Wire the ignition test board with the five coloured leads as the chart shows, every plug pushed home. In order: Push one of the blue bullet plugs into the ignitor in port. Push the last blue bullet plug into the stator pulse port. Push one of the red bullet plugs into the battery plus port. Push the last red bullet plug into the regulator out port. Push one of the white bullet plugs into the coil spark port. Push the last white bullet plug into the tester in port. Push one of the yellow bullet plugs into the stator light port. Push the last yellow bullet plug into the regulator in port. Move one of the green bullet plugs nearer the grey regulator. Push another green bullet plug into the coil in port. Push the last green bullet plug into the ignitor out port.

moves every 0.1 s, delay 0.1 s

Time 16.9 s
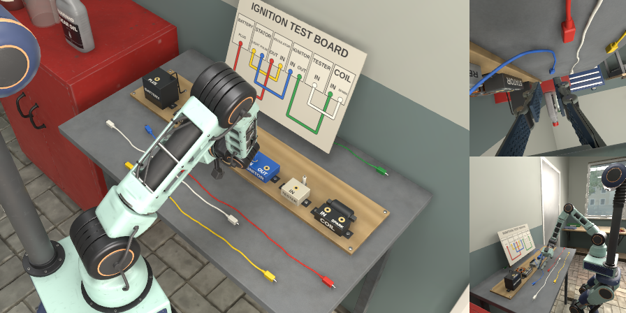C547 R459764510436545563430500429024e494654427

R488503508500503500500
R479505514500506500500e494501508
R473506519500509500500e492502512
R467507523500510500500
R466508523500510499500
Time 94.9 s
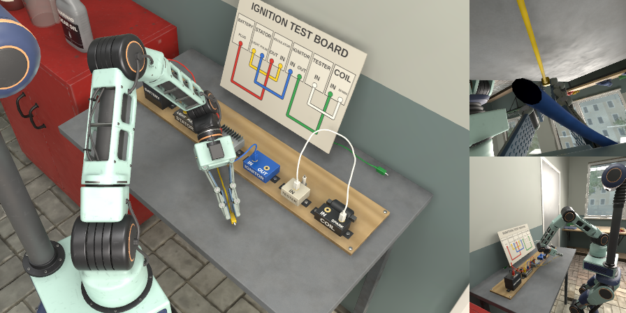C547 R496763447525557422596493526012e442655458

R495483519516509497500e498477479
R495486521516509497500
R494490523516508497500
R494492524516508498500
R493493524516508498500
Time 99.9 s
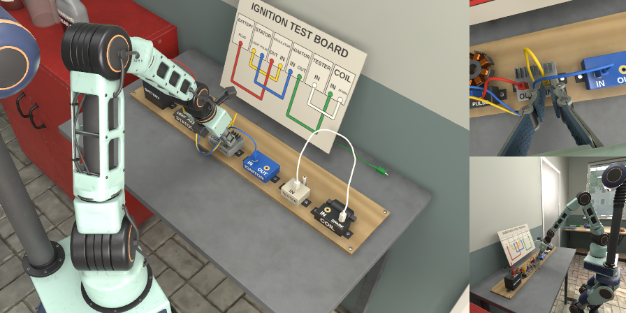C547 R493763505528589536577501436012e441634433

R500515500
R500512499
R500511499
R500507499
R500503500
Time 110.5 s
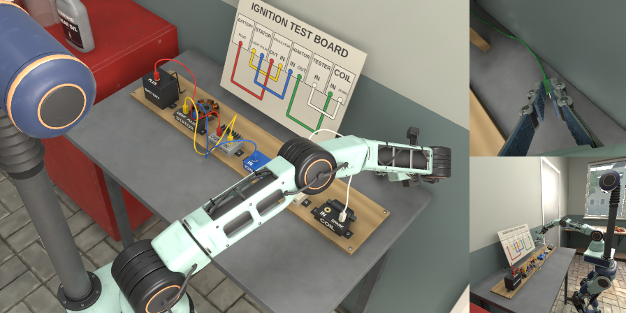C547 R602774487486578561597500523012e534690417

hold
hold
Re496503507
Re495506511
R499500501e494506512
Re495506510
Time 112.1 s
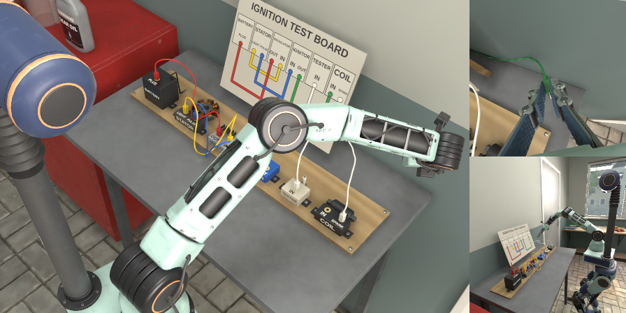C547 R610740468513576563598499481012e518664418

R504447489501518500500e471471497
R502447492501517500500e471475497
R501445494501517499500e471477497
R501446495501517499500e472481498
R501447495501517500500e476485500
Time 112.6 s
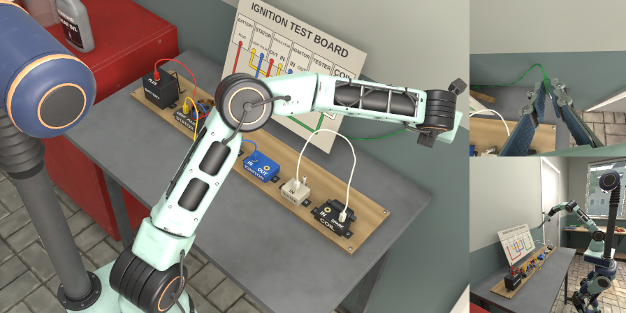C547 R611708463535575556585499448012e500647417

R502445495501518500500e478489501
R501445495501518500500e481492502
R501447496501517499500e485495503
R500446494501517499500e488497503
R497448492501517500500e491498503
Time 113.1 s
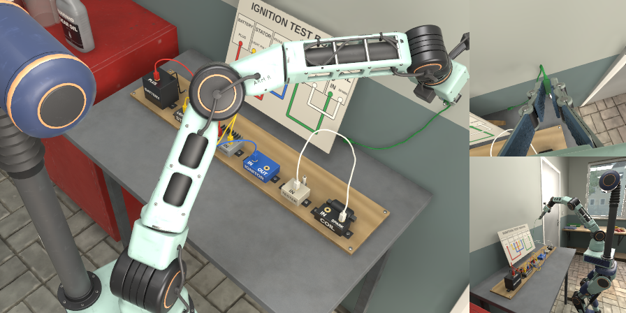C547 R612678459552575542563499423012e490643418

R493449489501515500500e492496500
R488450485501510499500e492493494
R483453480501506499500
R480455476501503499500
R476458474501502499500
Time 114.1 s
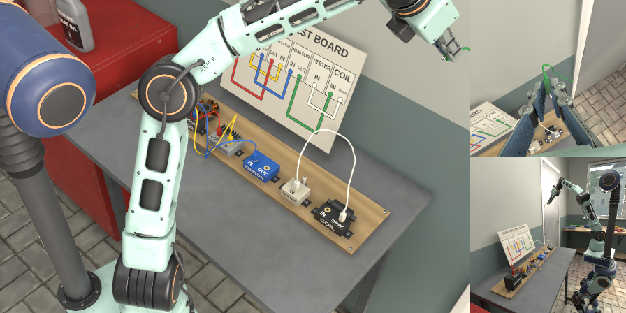C547 R588636434559576530545500411012e474630404

R463495464495504511500
R462498465495504511500e492495489
R462501465495504512500e492496491
R461504466494504513500e491496491
R458509471494504513500e488497495
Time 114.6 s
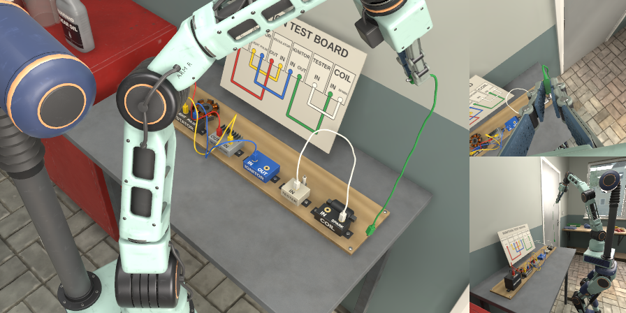C547 R568634415544588519538501407012e468627397

R455514478494505513500e483500502
R458519489495506510500e473504514
R463522498496508504500e463510526
R466522505498509500500
R465526512499510498500
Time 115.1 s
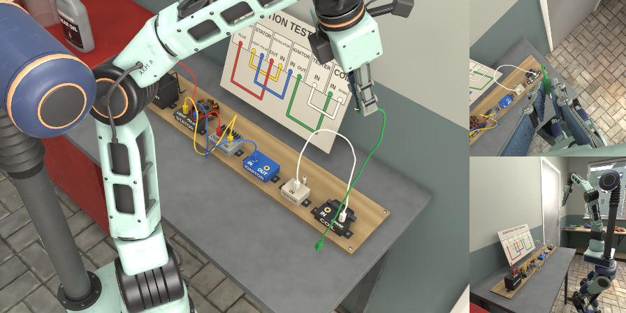C547 R549643409535593509527499404012e456629402

R464531518499510498500
R464535524498510498500
R466536526498510498500
R466537526499511498500
R467536526500510498500e459534515
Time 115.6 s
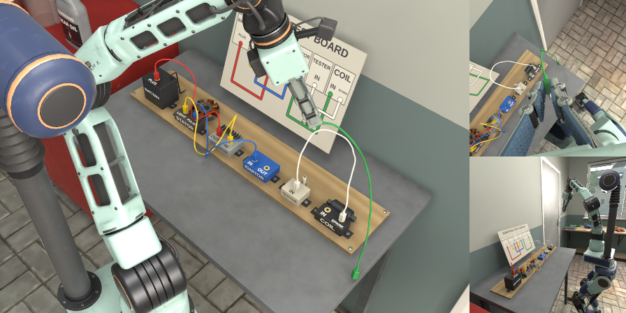C547 R530661420541591500508496400012e432645421

R467535526500510498500e461531507
R467535524500510498500e462529500
R467536526499510498500e466532501
R468537526499510499500e470534502
R469539527500510498500e473538504
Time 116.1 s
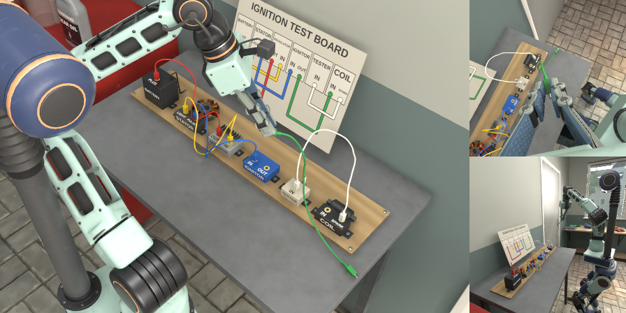C547 R513680434545589490488495401012e410664427

R470538526500509498500
R469539526500509498500e482548511
R470541526500510499500e487550512
R472541526500510499500e492552512
R473540525499510498500e495549509
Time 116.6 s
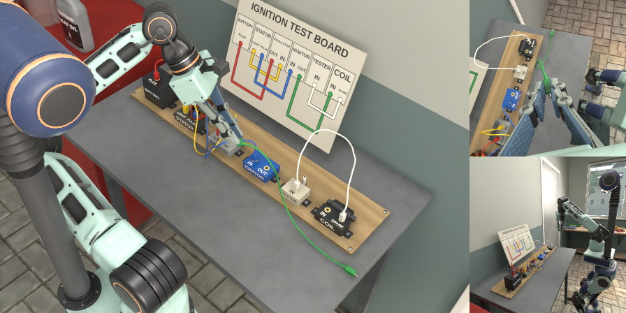C547 R495704449547586480468495405012e398694432

R473541525499510498500e496544505
R473543526500510499500e496539501
R474542525500509499500
R475542525500509498500e501535501
R474543525500510498500
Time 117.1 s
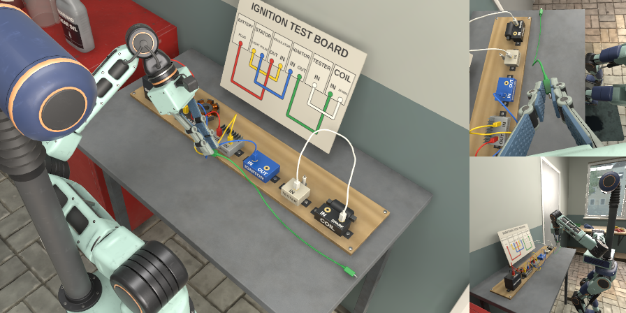C547 R483724462546583470452495412012e396713433

R475543525500510499500
R474543526501509499500
R474542526501509499500e502512500
R474542526500509499500e500499500
R474541526500509498500e499488501
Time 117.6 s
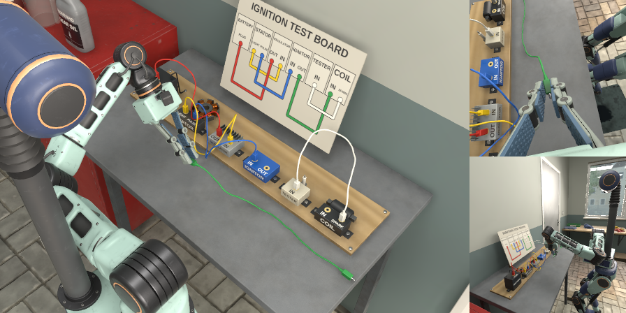C547 R468749477544580459435497424012e398726434

R473540526501510498500e502482505
R473538527502511498500e508478511
R476533524502509499500e511481513
R483525518501506500500e511484510
R489520511501504500500e508487507
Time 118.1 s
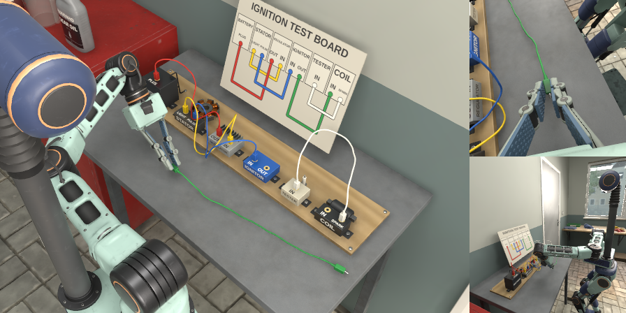C547 R455768489540577451423500436012e402717439

R495515506e504489504
R499509502e500492500
R500503501501500501517e499496498
hold
hold
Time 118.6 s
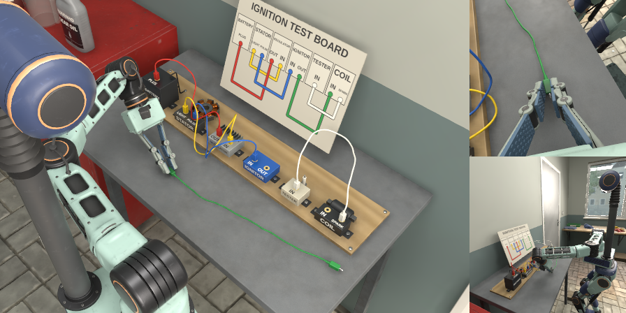C547 R454773491539578451422500437019e403714440

hold
hold
hold
Re500495500
Re500483500
hold
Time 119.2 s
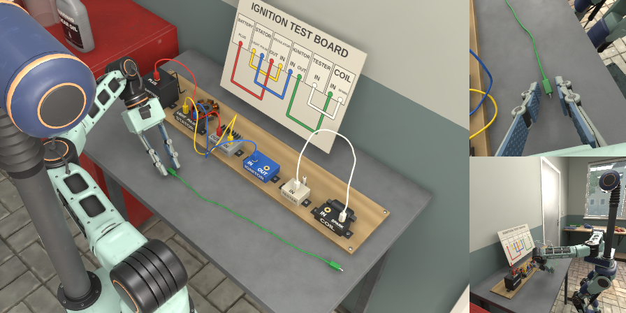C547 R454773491539578451422500437029e403714440

hold
hold
R501500500
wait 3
R500500500501500500500
Re512447504
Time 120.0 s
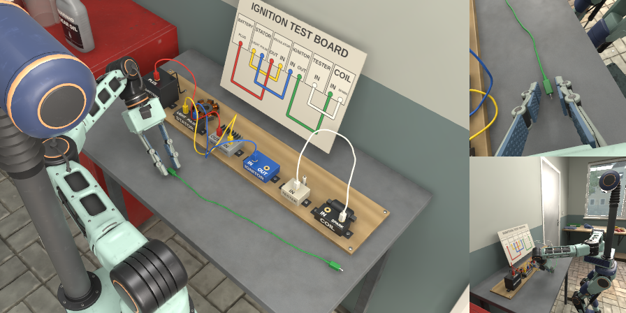C547 R454773491539578451422500437029e404712440

R500499500500501500495e517438506
R501492500e554386515
R499484501501498501500e555401510
R498477502502491502500
R500474500503484505500
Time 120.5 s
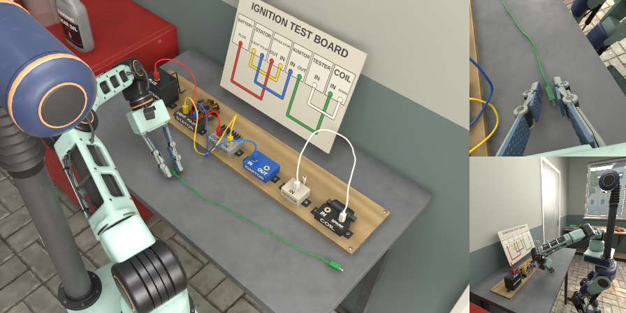C547 R456771489539577449422499438024e414689444

R507489491501483506500
R510496490499482505500
R512496489499482505500
R512496488499482506500
R513496488499482506500
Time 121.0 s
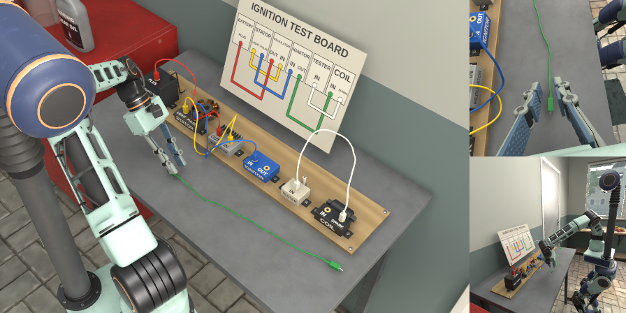C547 R461765484545583466450492414024e417664432

R513497488499482505500
R513497488500482505500
R513497488499482506500
R513496488499482506500
R514497488499482505500
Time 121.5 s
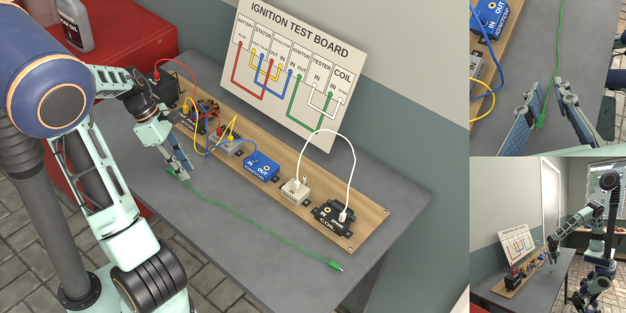C547 R467764478545587479479487403024e421653424

R514496488499482505500
R514496488499482505500
R515497488499482506500
R515497487499482506500
R515497488499482506500
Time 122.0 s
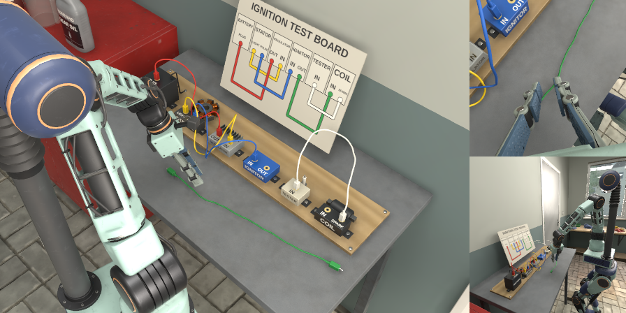C547 R475762470539592494518486403024e433638412

R515497488499482505500
R515497488499482505500
R515497488499482506500
R516497488499483506500
R516497488499483505500
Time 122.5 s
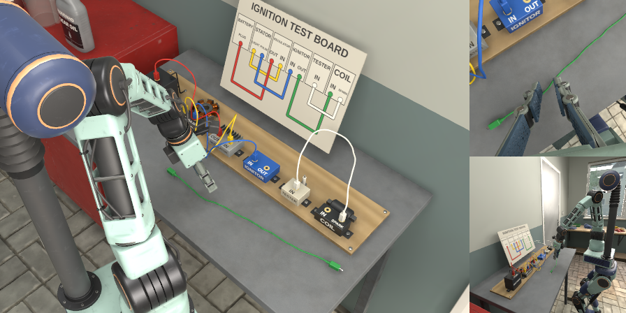C547 R483761464530595504549488414024e444631404

R516497489499482505500
R517497489499481506500
R516497489499482506500
R516497489499482505500
R516498489499482505500
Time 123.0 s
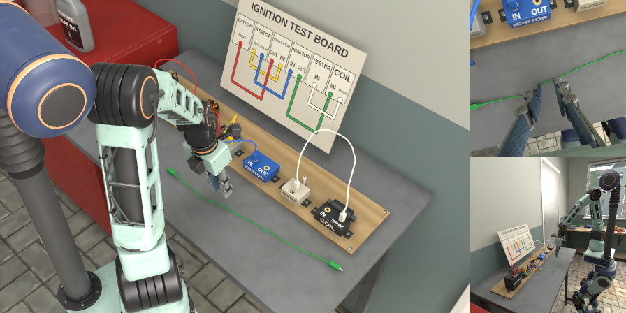C547 R491759458517598511576494435024e457626395

R517498489499482505500
R518497488496483504500
R518497488492485501500
R519497489488486498500
R520497489486487497500
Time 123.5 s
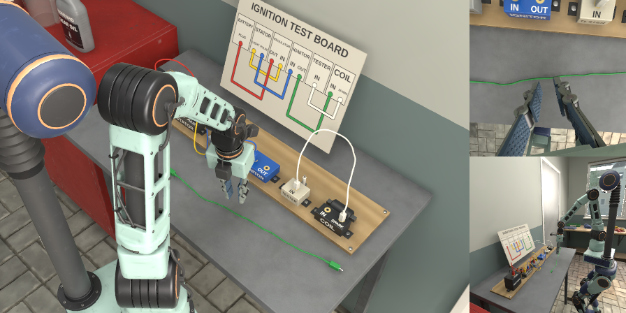C547 R501757451508600504593494464024e464626394

R520497489486487496500
R520497488486488496500
R520497488485487495500e497507519
R519497488486487495500e496507519
R518497488486488496500
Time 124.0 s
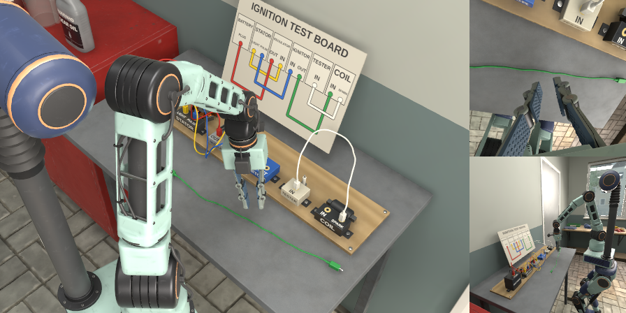C547 R512755445517597481598482491024e464629404

R519497488486488496500
R520498488486488496500
R519498488486487496500
R519498488486487496500
R519497488486487495500
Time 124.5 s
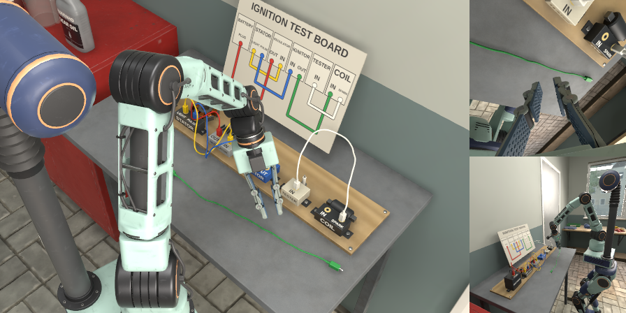C547 R522754438529588462595477520024e464633412

R519498487486487495500
R518500488486488496500
R518503488486488496500
R517505489486487496500
R515506490486487496500
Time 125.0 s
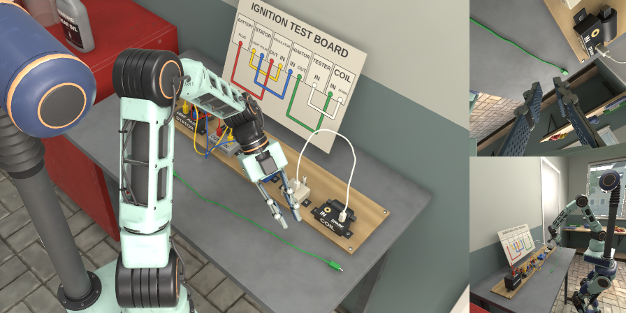C547 R532754432545573450586480547024e463638421

R514507490486487496500
R513510491487487496500
R512512491486487496500
R510514492486487496500
R510516493487487496500
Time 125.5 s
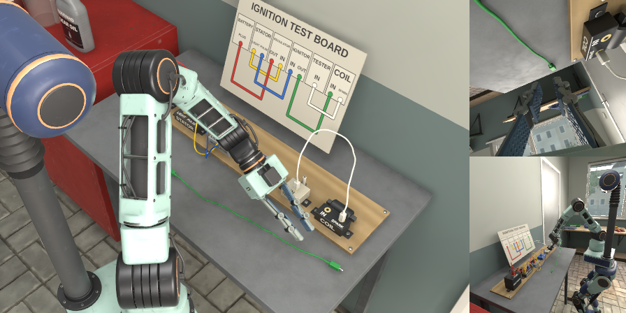C547 R539760427562556445570490570024e460648432

R509517494487488496500e484528525
R507516495488489496500
R504512497492492498500
hold
hold
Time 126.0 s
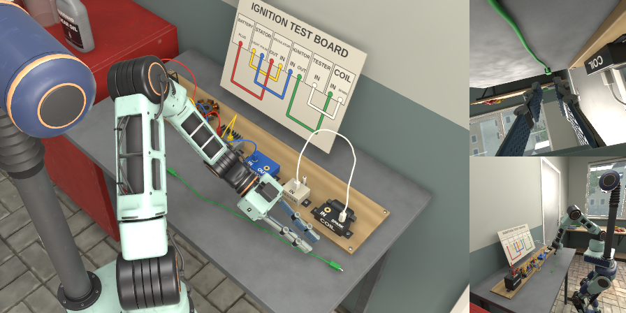C547 R543767424573543448558500582024e454659442

hold
R500500500
hold
R504501497
R513503492500499499500
R523506486
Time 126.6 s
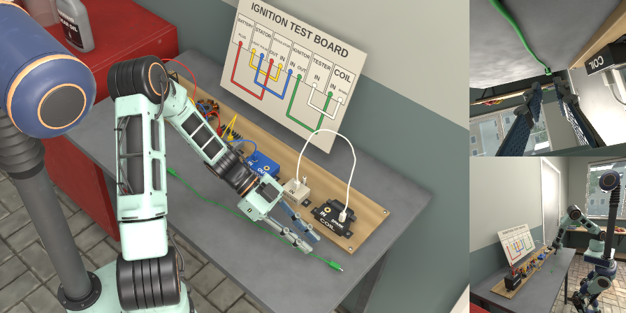C547 R543767424573544448558500582024e455659442

R527509483500498500500
R525511484
R518513489
R510512494
R504507498
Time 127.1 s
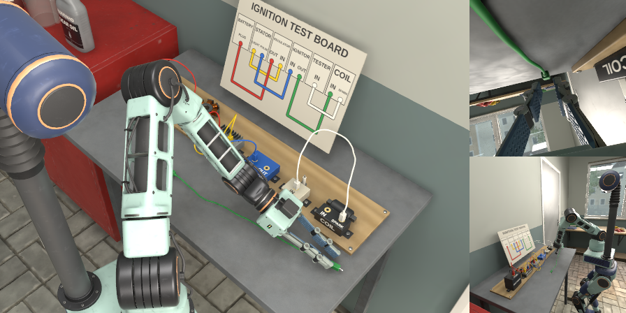C547 R555772416574543449556500583024e460665446

R501503499
hold
hold
R500500500500500500476
hold
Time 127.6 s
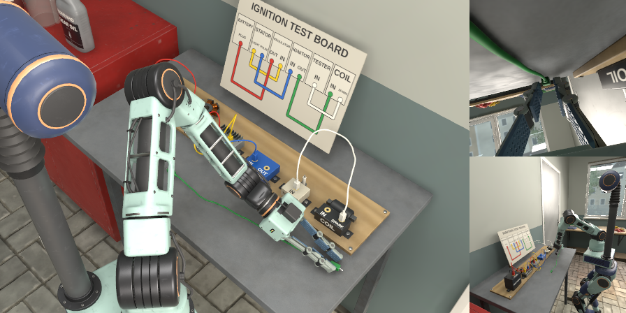C547 R556774416575543449556500583024e460667448

hold
hold
hold
hold
hold
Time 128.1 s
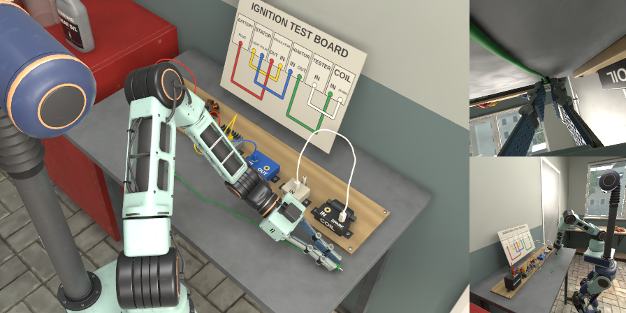C547 R556774416575543449556500583012e460668448

hold
R499492500501500500500
R499483501503502500500
R499481502508506501500
R499484503512510501500
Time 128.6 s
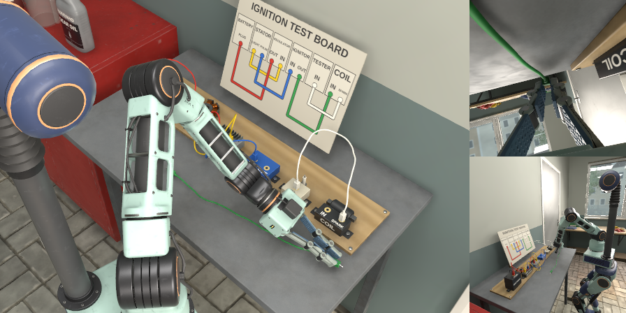C547 R556770416573545450558497582012e460663445

R499485504514512501500
R498485504514512501500
R498486505514511501500
R497487506515511501500
R496488506514512501500
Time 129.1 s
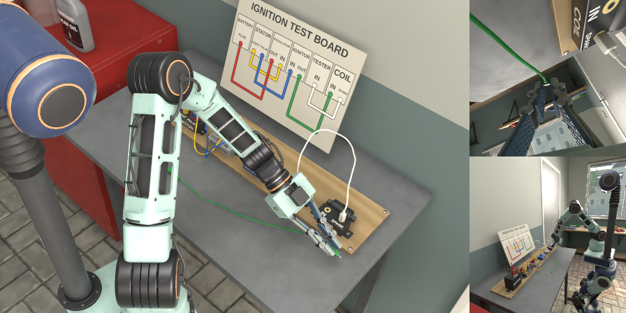C547 R554761419561562450575477562012e467646430

R496488507514512501500
R496490507514511501500
R496490508514511501500
R495491509515512502500
R494492509514512502500
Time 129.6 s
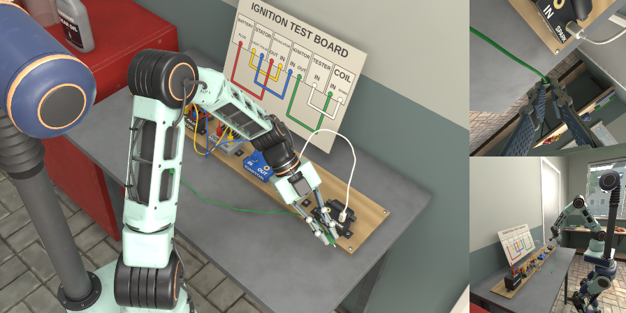C547 R552756423550574455585466539012e469639421

R494493509514511501500
R494493510514511501500
R494494510515511501500
R494494511515512501500
R495495510514512502500
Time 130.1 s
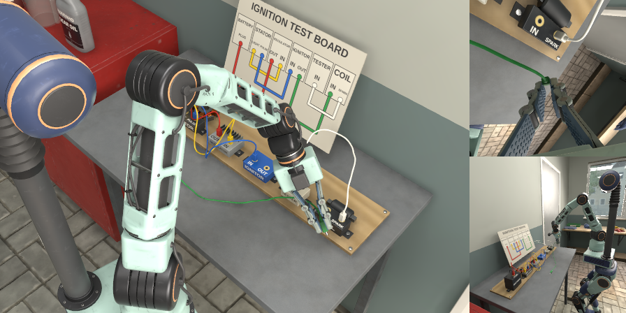C547 R549752428540585467591461510012e471633411

R496496510514511502500
R498497509515511501500
R498498509515511501500
R499498509515512501500
R500499509514512501500
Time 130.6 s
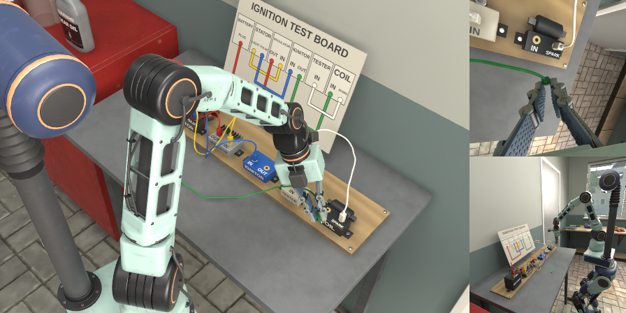C547 R547750434533593486590465476012e472629401

R501500509514511501500
R502501509515511501500
R503501509515511502500
R504502509515511502500
R505503509514511501500
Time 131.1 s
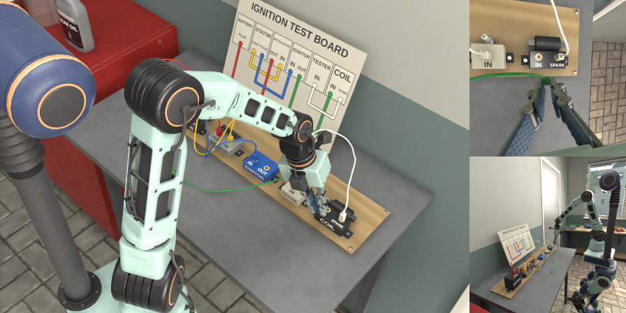C547 R548751438530596503584475452012e473628397

R506504509514511501500
R507505509515511501500
R508506509515511501500
R509506509515511501500
R509505507513511501500
